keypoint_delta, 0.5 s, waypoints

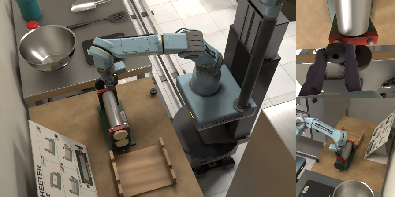R -187 1040 885, 0 100 0, -89 0 -45, 27. Camera 1197, -2 79 61, 100 2 0

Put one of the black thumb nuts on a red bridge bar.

R502502516486500453513500545
